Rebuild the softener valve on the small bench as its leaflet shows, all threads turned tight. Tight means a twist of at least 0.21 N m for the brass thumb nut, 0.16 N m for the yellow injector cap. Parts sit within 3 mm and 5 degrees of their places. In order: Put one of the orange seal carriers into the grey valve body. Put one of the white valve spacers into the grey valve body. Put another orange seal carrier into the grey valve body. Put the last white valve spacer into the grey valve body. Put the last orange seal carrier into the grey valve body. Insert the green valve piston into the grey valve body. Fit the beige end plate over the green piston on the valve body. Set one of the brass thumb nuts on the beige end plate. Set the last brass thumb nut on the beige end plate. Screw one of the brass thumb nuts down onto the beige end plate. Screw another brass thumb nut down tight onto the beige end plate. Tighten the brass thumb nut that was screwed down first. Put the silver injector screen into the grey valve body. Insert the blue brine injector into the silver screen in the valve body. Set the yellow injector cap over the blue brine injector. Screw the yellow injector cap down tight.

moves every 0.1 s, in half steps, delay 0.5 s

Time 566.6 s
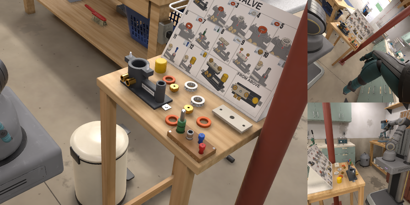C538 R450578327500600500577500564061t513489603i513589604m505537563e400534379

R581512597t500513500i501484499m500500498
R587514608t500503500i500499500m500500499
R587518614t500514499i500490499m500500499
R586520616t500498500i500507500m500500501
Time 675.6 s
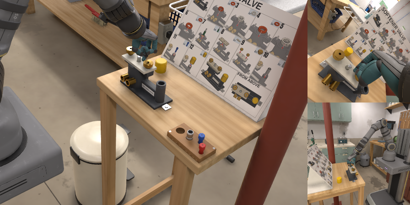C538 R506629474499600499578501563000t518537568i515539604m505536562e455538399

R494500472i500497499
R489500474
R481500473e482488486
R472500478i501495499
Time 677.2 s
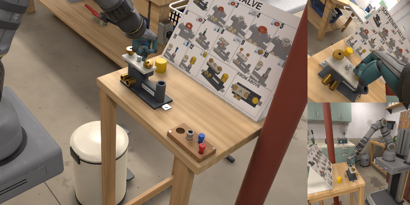C538 R507629474499600500578501563000t518537568i515538604m505536562e457539399

R495502470i500497499
R487500473
R479500472i501496499
R474498474i501494498
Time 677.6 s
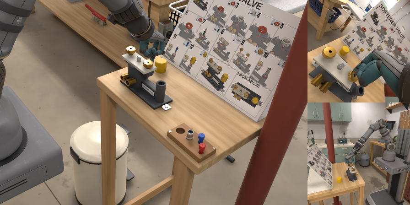C538 R511629471500600500578500563000t518537568i514542605m505536562e457538397

R477500482
hold
Ri500501500
hold
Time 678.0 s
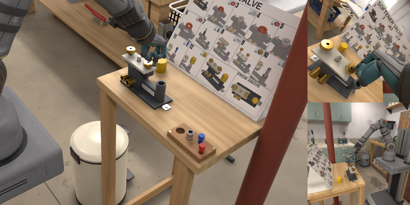C538 R510629466500600500578500563000t518537568i514544606m505536562e454536395

Ri500501500
Ri500499500
hold
hold
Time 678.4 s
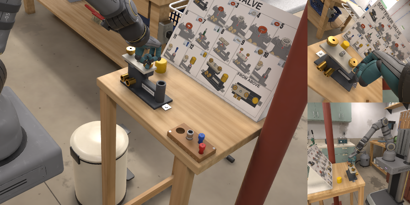C538 R507629463500600500578500563000t518537568i515538604m505536562e451535394

Ri500501500
hold
hold
R498488506i500499500
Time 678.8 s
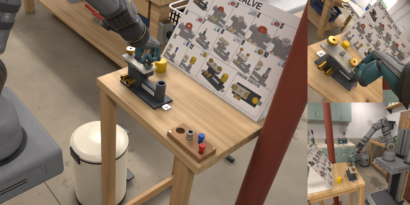C538 R507629463500600500578500563000t518537568i515539604m505536562e451535394

R490478513
R473474534i500499500
R455480555i500501500e491498516
R442494571e497504529
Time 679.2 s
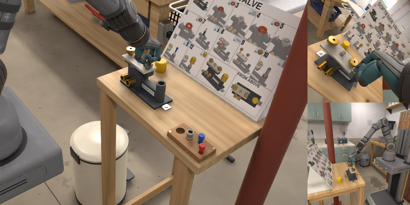C538 R507629463500600500578500563000t518537568i515540604m505536562e451535394

R441506573e505508535
R454518559
R469522539501498498500
R485516520
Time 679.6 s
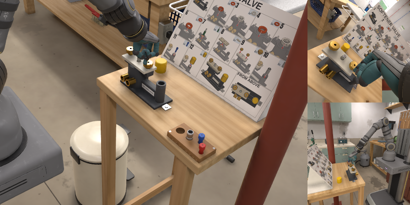C538 R503626467500600500578500563000t518537568i515539604m505536562e450534395

hold
hold
hold
hold
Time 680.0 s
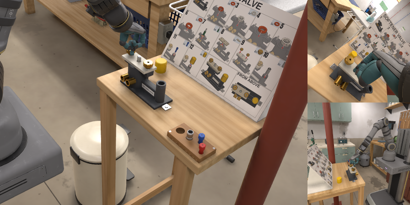C538 R495628478500600500578500563000t518537568i515538604m505536562e451536401

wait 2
R486500507
R473500517
R472500532
R486500540
R503500540
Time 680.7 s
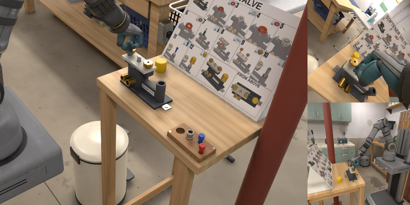C538 R494629479500600500577500564000t518537568i515538604m505536562e451536402

R518500536i500501501
R529500523
R534500512i499503501
R536500498i498507503
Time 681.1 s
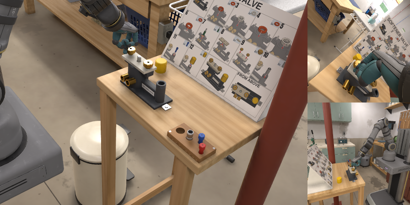C538 R490629483501600500577500564000t518537568i515538604m505536562e451537404

R536500487i498509503
R533500473
R525500465i499505501
R509500463i499503501
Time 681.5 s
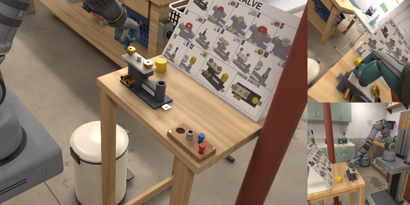C538 R493629489500600500577500564000t518537568i516534602m505536562e455540407

R496500462
R482500464i500499500
R471500471i500496499
R462500488
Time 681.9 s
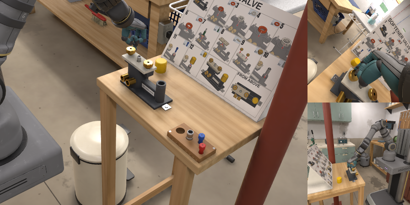C538 R498629486500600500577500564000t518537568i514543606m505536562e456540405

R458500508i501495499
R469500528
R482500542i500497499e518514518
R504500543
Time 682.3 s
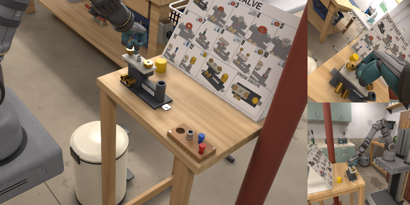C538 R496629480501600500577500563000t518537568i513546606m505536562e452537402

R518500536
R527498524i499503501
R533498514i499504502
R538500498i499505502
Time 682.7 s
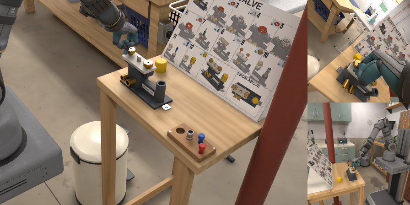C538 R490629482501600500577500564000t518537568i515539604m505536562e450536403

R536500487500502500500
R532500474i499505502
R523500466i499503501
R509500463
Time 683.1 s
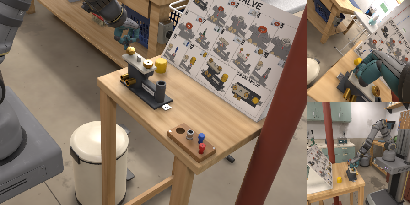C538 R492629489500600500577500564000t518537568i515535603m505536562e455540406

R496500464i500499500
R484500465
R473498471
R462498488i501495498
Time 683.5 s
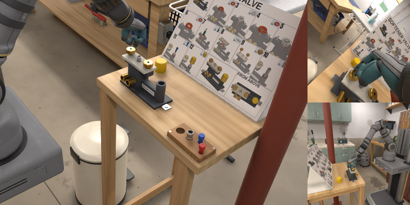C538 R498629486500600500578500563000t518537568i514544606m505536562e456540405

R458498508i500496499
R466500529i501495499
R482500542i501496499
R504502543i500498499
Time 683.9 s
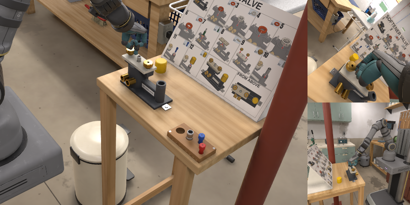C538 R496629481500600500578500563000t518537568i514545606m505536562e454538403

R518500534i500501500
R528500522i500501500
R534498512
R536500498i499503501
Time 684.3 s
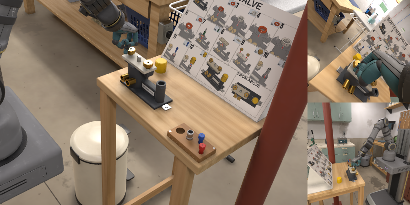C538 R490629482500600500577500563000t518537568i515539604m505536562e450536403

R536498487i499504502
R532500474
R526500463i499504501
R510500461
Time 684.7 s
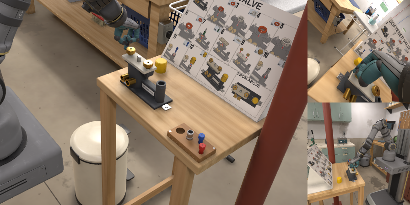C538 R492629488500600500577500563000t518536568i515535603m505536562e454539406

R496500462i499501500
R483500467i500499500
R476500470i500497499
R478500480
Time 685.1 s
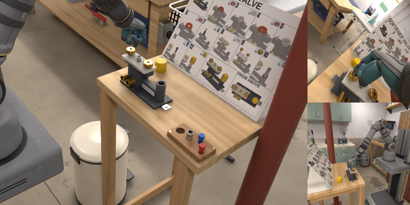C538 R497629487500600500577500563000t518537568i514544606m505536562e456540406

Re495496491
Ri500496499
Ri500496499
hold
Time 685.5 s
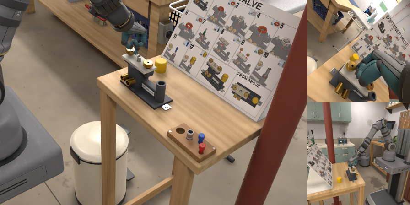C538 R496629480500600500578500563000t518537568i513547606m505536562e452537403

Ri500498499
hold
Ri500501500
Ri500500501
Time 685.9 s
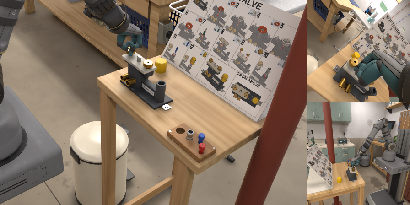C538 R494629479500600500577500563000t518537568i514542605m505536562e451536401

Ri500501501
hold
hold
R486498507
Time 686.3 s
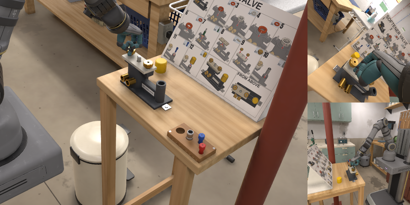C538 R494629479500600500577500563000t518537568i515539604m505536562e452536401

R473498517
R472498530
R484500539
R503502540
R518502536
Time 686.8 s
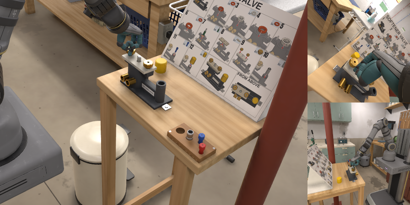C538 R494629479500600500577500563000t518537568i515540605m505536562e452536401

R529500525i499503501
R536500513i499506502
R536500498i498507502
R535498484i498508503
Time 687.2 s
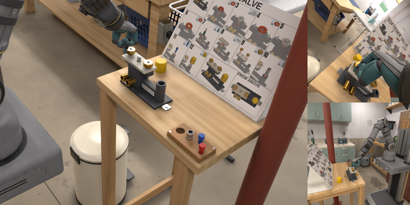C538 R490629484500600500577500563000t518537568i515538604m505536562e452538405

R530500474
R522500468i499505501
R509500467i499501500
R497500466i500499500
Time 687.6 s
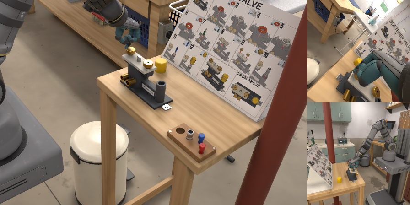C538 R493629489500600500577500564000t518537568i515536603m505536562e456540407

R483498467i500498499
R471500471i500497499
R462498488i500497499
R458500508i500496499
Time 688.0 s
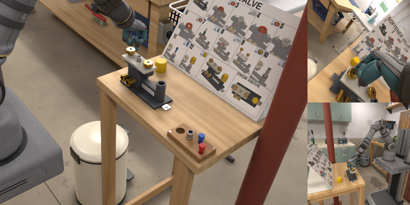C538 R498629485500600500577500563000t518537568i514545606m505536562e456539404

R469500528
R482500542i500497499
R504500543
R517500537
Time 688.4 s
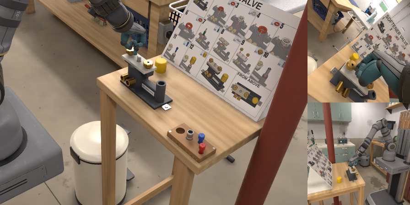C538 R495629480500600500578500563000t518537568i514545606m505536562e451536402

R527500524i500501500
R534498512
R536498498i499505502
R536498487i498507503e517506490
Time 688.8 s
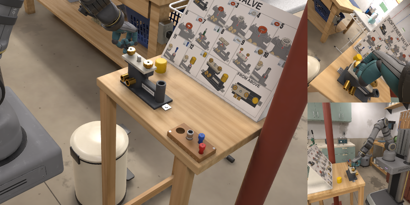C538 R490629484500600500577500563000t518537568i515537604m505536562e452537405

R532498474i498508503
R531500463
R513502458i499502500
R498500462
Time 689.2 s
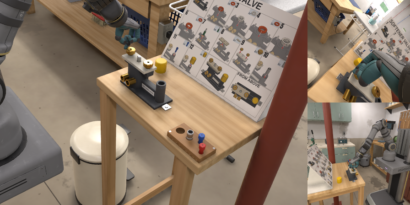C538 R493629489500600500577500564000t518537568i516533601m505536562e455540407

R484500465i500498500
R473498471i500496499
R462500488i501494498
R458498508
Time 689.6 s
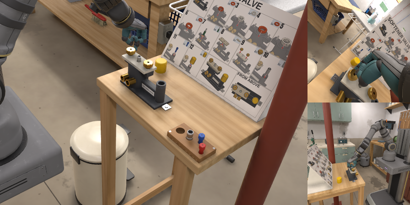C538 R497629486500600500578500563000t518537568i514544605m505536562e457540405

R467500527i501495498
R483500541i500497499
R505500541i500497499
R518500536i500499500
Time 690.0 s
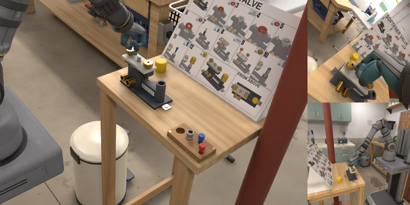C538 R495629480500600500578500563000t518537568i514544606m505536562e452536402

R528500522i500502501
R532500511i499503502
R536500498
R536500487i499506502
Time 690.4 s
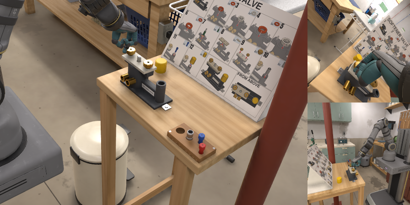C538 R490629484500600500577500563000t518537568i515537603m505536562e452538405

R533500473
R529500462i499507503
R512500460i499503501
R496500464i499501500
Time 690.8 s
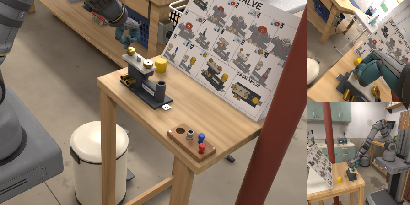C538 R493629489500600500577500564000t518537568i516533602m505536562e456540407

R483500467
R474500470i500499499
R476498479i500497499
Ri500497499
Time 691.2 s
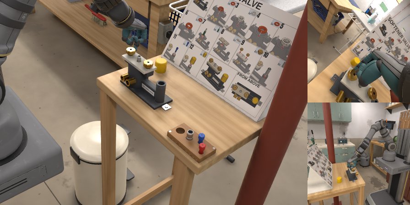C538 R498629485500600500578500563000t518537568i514544606m505536562e456539404

Ri500499500
Ri500501500
hold
Ri500501500
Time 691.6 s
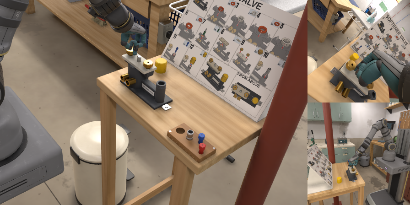C538 R496629480500600500578500563000t518537568i514544606m505536562e453537402

hold
hold
hold
R486500507
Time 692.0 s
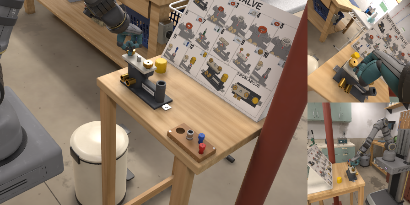C538 R494629479500600500577500563000t518537568i515540604m505536562e451536402

R473500517
R472500530
R486500540i499503501e518514518
R503502540
R518502536i499503501
R529500525i499504502
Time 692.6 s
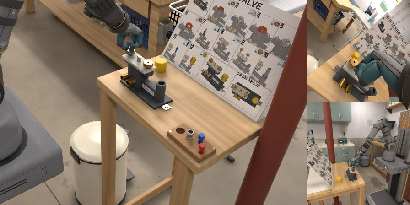C538 R493629480500600500578500563000t518537568i515540604m505536562e450536402

R536500513i499504502
R538500498i499505502
R536500487i499506502
R530500474
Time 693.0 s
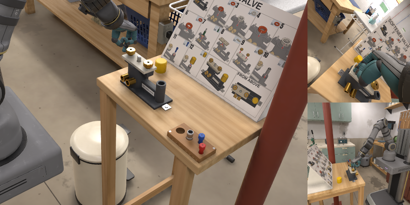C538 R490629486500600500577500563000t518537568i515537603m505536562e454538405

R523500466i499503501
R509500463
R496500462i500499499
R484500465i500498499
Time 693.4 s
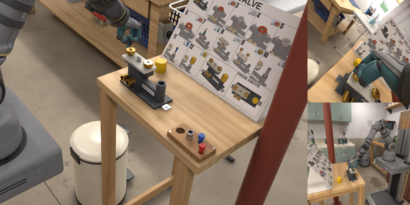C538 R494629489500600500577500564000t518537568i515539604m505536562e457540406

R474500470i501495499
R478500480i501494499
Ri501494498
Ri500497499
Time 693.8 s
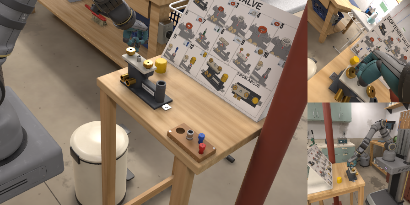C538 R498629484500600500577500563000t518537568i514545606m505536562e455539403

R501498498
R501498498
hold
hold
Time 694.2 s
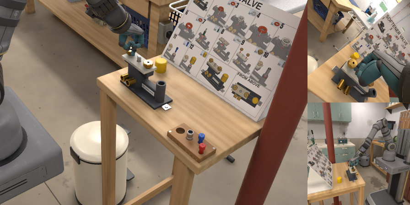C538 R495629480500600500578500563000t518537568i514543605m505536562e452536402

hold
hold
hold
R486500507
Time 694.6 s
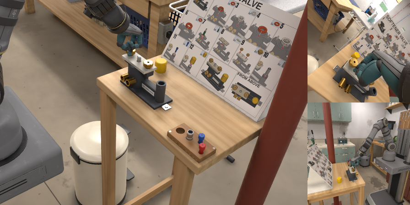C538 R494629479500600500577500563000t518537568i515539604m505536562e451536401

R473500517
R472500530
R486500540
R503500540
R518500536
R527500524i500502501
R536498513
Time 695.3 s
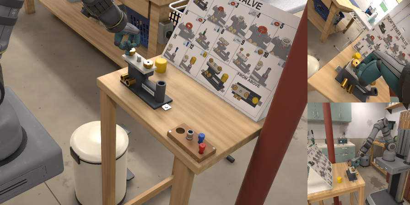C538 R491629481500600500577500563000t518537568i515539604m505536562e451536402

R536500498i499503501
R536498487i499505502
R530500474i499505502
R523500466i499503501e504496480
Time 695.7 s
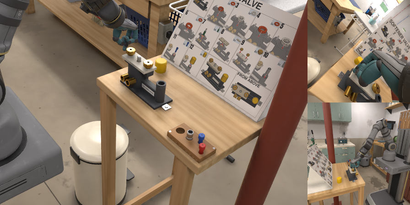C538 R491629488500600500577500563000t518537568i515536603m505536562e454539406

R508500464
R496500464
R484500465
R471500471i500497499
